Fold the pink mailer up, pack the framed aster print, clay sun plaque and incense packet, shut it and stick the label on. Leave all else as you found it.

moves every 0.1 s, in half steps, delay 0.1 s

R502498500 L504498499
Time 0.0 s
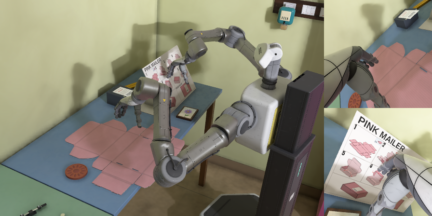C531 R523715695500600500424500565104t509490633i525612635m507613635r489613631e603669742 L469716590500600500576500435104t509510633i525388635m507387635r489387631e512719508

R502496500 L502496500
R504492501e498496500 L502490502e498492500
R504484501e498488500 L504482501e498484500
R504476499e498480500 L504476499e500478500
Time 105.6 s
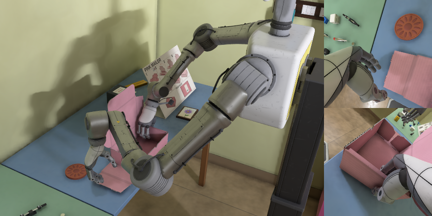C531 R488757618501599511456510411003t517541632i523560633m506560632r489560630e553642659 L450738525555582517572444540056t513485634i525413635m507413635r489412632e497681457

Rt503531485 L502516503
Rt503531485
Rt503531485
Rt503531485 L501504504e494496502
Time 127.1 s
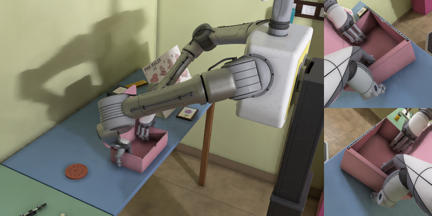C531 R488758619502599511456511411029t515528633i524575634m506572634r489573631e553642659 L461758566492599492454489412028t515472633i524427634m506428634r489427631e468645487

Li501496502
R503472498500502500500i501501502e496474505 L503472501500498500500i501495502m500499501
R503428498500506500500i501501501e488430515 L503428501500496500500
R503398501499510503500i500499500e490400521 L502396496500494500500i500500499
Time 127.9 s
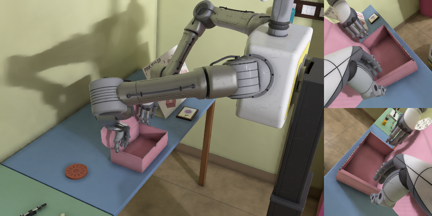C531 R490733622501599510444510417036t514525634i525577635m506577635r489577631e553616665 L460733561493599493464491407037t514476634i525422636m506423636r489422631e464626477

R552492549495538503500t498489500i500511500m500511500r500511500 L480490398505468497500t498511500i500490500m500490500r500489500
R551502555497536502500t498489500i500511500m500511500r500511500 L479500394503466498500t498511500i500489500m500489500r500489500
R549502556498536504500t498489500i500511500m500511500r500511500 L476502391504466499500t498511500i500489500m500489500r500489500
R547502555498538504500t498490500i500511500m500510500r500510500 L463502416506464498500t498511500i500489500m500489500r500490500
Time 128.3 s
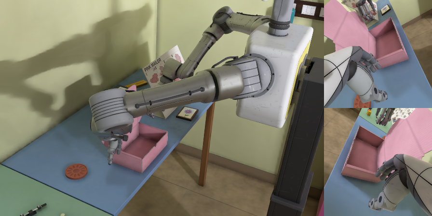C531 R500730633502600508424507436063t512511634i525591635m506591635r489592631e578626678 L455730539495600494488494401064t512489634i525409636m506409636r489408631e469623453

R548502557498538504500t498490500i500511500m500510500r500510500 L450502454506462498500t498511499i500490499m500489499r500490500
R549504559499536503500t498489499i500510500m500511500r500510500 L435502500504462499500t498510499i500490499m500489499r500489500
R549504559499536503500t498489500i500507501m500511501r500511500 L422502538503464501500t498510499i500492500m500489500r500490500
R547504560498538504500t498490499i499505500m500510500r500509500 L414502558503464501500t499509499i500492500m500491500r500491500
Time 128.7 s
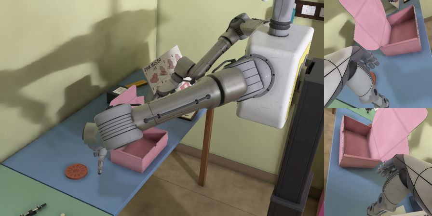C531 R509730643502600506410504456087t510500634i525603635m506603635r489603632e599635683 L445730531498600497512498401088t510501634i525397635m506396635r489396631e475628442

R549504559498538504500i500506499r500506500 L411500564504462499500i500494499r500494500
R551502558499536503500i500505499 L411500562506462501500i500497499
R549502556499536503500 L413502561506462501500e488550573
R548502554499536503500 L430528549504470502500e494556574
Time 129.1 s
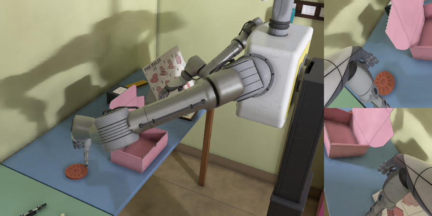C531 R519731657501600504401502486104t509490633i525613635m507613635r489613632e617639683 L423731546500600500542500409104t509510633i525388635m506388635r489387631e472638453

R548500554499536503500 L455564533502480503500e505568569
R548500554498536504500 L477564516502488503500
R548500554498538504500 L493532504
R549504552499538503500e544506490 L502508499
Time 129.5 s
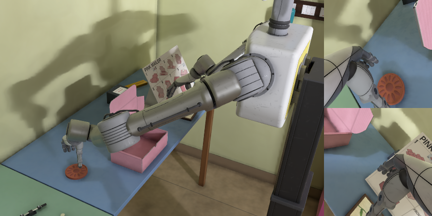C531 R528731668500600502400499509104t509490633i525613635m507613635r489613632e631641681 L414741552500600502554501416104t509510633i525388635m506388635r489387631e472649466

R549506552499536503500
R539530544499530503500
R527566530500520500500
R516564516500512500500
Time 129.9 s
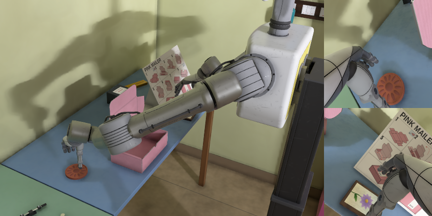C531 R538736679498600501407498537104t509490633i525613635m507613635r489613632e641643678 L414742552499600502554502416104t509510633i525388635m506388635r489387631e473650466

R506530506
hold
hold
hold
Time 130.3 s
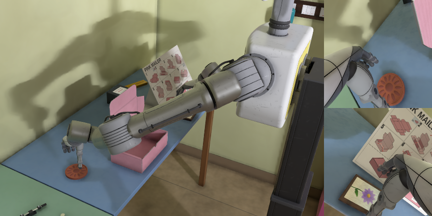C531 R540742681498600501408498540104t509490633i525613635m507613635r489613632e642650676 L414742552499600502554502416104t509510633i525388635m506388635r489387631e473651466

R501498497
R501498497 L502498496
R502496496 L504496495
hold
hold
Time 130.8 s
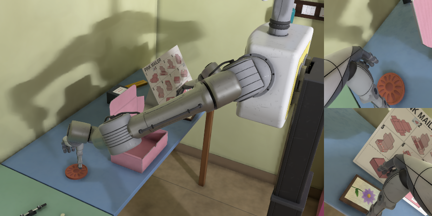C531 R540742681498600501408498540104t509490633i525613635m507613635r489613632e642650676 L414742552499600502554502416104t509510633i525388635m506388635r489387631e473650465

hold
hold
R499526498
R499550498
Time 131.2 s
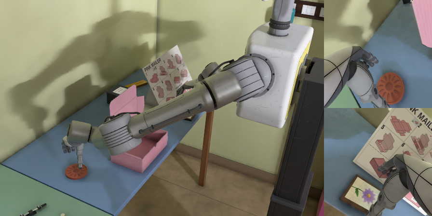C531 R540742681498600501408498540104t509490633i525613635m507613635r489613632e642650676 L414742552499600502554502416104t509510633i525388635m506388635r489387631e473650465

R502554499
R503544498
R503536498
R502528499
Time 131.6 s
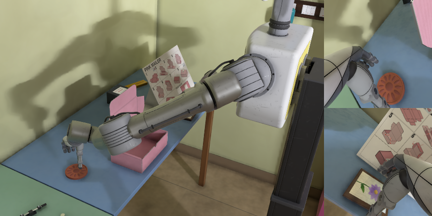C531 R540754680498600500408498540104t509490633i525613635m507613635r489613632e640658672 L414742552499600502554502416104t509510633i525388635m506388635r489387631e473650465

R499524498e488518493
R501522497
R502512499
hold
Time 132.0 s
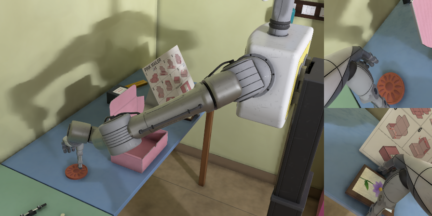C531 R539759681498600501408498540104t509490633i525613635m507613635r489613632e639663670 L414742552499600502554502416104t509510633i525388635m506388635r489387631e473650465

hold
Rt501504501i500498500m500498500r500499500
Rt501507501i500495501m500494500r500495500
Rt502510500i500492500m500491500r500492500
Rt502511500i500491500m500490500r500490500
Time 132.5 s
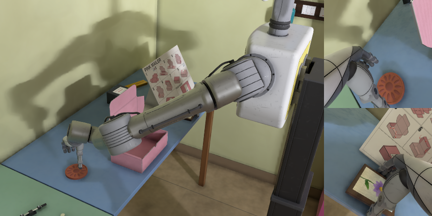C531 R539759681498600501408498540098t509494634i525608636m506608635r489609632e639663670 L414742552499600502554502416104t509510633i525388635m506388635r489387631e473650465

Rt501505500i500496500m500495500r500496500
Ri500496500m500495500r500496500
Rt501514501i500494501m500497500r500494500
Rt501528500i499487501m500493500
Rt502538498i499483501m500491500r500496500
Rt502535499i499484501m500492500
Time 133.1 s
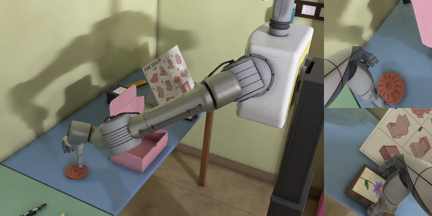C531 R539759681498600501408498540086t510499633i525601636m506601635r489601631e639663670 L414742552499600502554502416104t509510633i525388635m506388635r489387631e473650465

R500494500t502533499m500491500
R500470500t501530499i499485501m500492500
R501444497t501531499m500491500
R501430497t502533498i499483500m500490500
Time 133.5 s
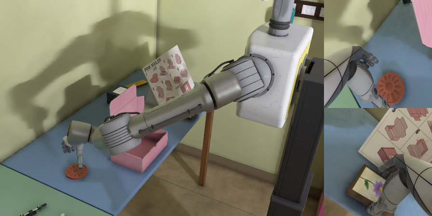C531 R539755681498600501408498540084t510501634i525601636m507602635r489602631e639661671 L414742552499600502554502416104t509510633i525388635m506388635r489387631e473650465

R502432496t502533498i499482500
R503456498t502534498r500495500
R502484499t501533498i499483501
Rt501531499i499484501m500491500
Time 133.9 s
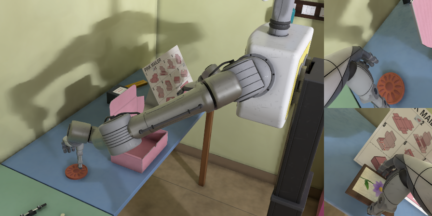C531 R540744681498600501408498540084t510501634i525601636m507602635r489602631e642652675 L414742552499600502554502416104t509510633i525388635m506388635r489387631e473650465

Rt501531499
R501490497500498500500t501530499
R500452493500492500500t501532498
R497414485500484500500t501532498i499483500e497422528
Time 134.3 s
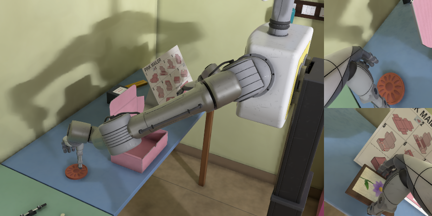C531 R539743680498600501408498539084t510501634i525601636m507602635r489602631e642651675 L414742552499600502554502416104t509510633i525388635m506388635r489387631e473650465

R489412459500476500500t501532498r500494501e487424528
R481430428500468500500t501532498e477448520
R472448408500464500500t501530499i499484501r500495501e469470516
R471460402500464500500t501529499i499485501r500496500
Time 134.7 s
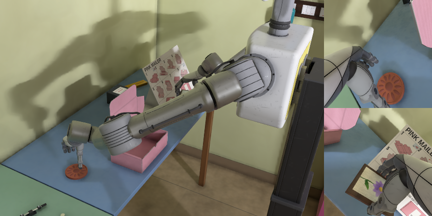C531 R536726670497600501402497520084t510501634i525601635m507602635r489602632e641637680 L414742552499600502554502416104t509510633i525388635m506388635r489387631e473650465

R471464399499466498500t500527499i499486501m500492500
R470464397499464498500t500527499
R468466399500464500500t500527499
R464472399498464501500t500527499
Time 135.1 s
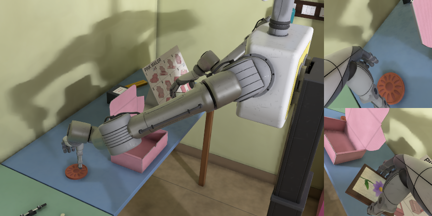C531 R529719648498600501400498493084t510501634i525601635m507602635r489602631e632635682 L414742552499600502554502416104t509510633i525388635m506388635r489387631e473650465

R455486407497462499500t500527499
R444500417499462498500t500526499e403512502
R437512424500462500500t500526499e392510497
R432518427498462501500t500526500
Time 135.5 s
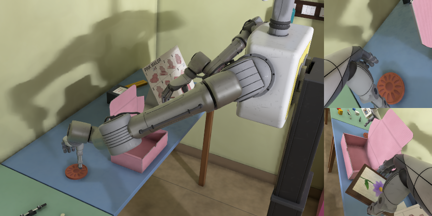C531 R519717629498600500406498466084t510501634i525601636m507602635r489602631e616638683 L414742552499600502554502416104t509510633i525388635m506388635r489387631e473650465

R432520430498464501500t500526500
R432520430500464500500t500526500
R432520430500462500500t500527499
R432520430498462501500t500531498i499484500m499491499r500495501
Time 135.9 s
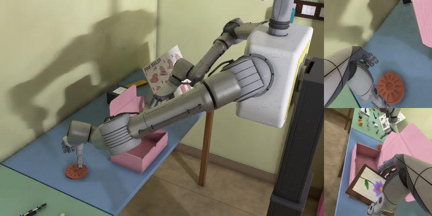C531 R503723613499600499420498440085t510501634i525601636m507602635r489602631e592640680 L414742552499600502554502416104t509510633i525388635m506388635r489387631e473650465

R432520430499464503500t501533498i499483501
R433520429501464502500t500532498
R439522435500466500500t500530499i499484501m500491500r500496500
R442526442500468500500t500528499r500496500
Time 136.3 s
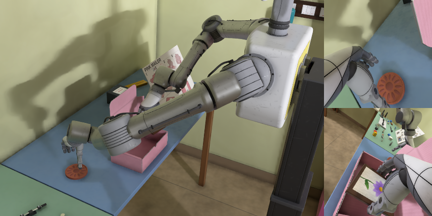C531 R490727600499600498437498422084t511501634i525601636m506602635r489602632e565635670 L414742552499600502554502416104t509510633i525388635m506388635r489387631e473650465

R454544456501476502500t500528499i499485501e400478418
R468572471501486502500t500528499e447544435
R490588485500492500500t500528499e481580453
R502586496t500528499i499484501e498586465
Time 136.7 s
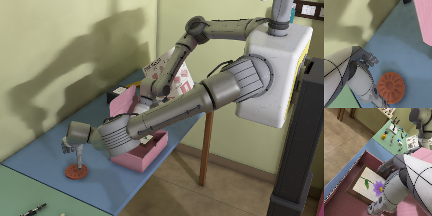C531 R479741589499600498453498412084t510501634i525601636m506602635r489602631e544632654 L414742551499600502554502416104t509510633i525388635m506388635r489387631e473650465

R507568500t500529499
R506546498t500529499
R504528499t500529499
R504524499t499528499
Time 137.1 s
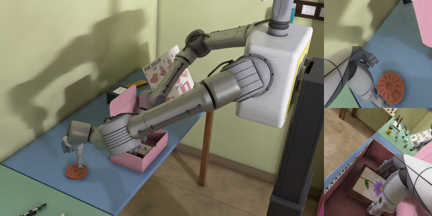C531 R479755589499600498454498411084t510501634i525601636m506602635r489602631e545646648 L414742552499600502554502416104t509510633i525388635m506388635r489387631e473650465

R503516501t499513501i500493501m500496500r500498500
Rt500499500i500501500m500500501r500501500
Rm500501500
Ri500501500m500501500r500501500
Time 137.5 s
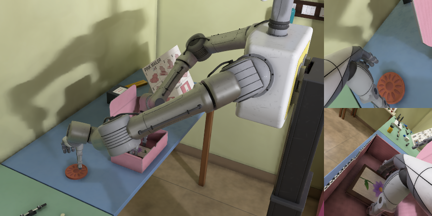C531 R479758589499600498454498411087t510499634i525602636m506603636r489603631e546650647 L414742551499600502554502416104t509510633i525388635m506388635r489387631e473650465

R504496499t500501500i500501500m500501499r500501500
Rt500499500i500502500m500502500r500502500
Rt499495500i500505500m500505500r500505500
Rt499493500i500506500m500505500r500506500
Rt499496500i500503500
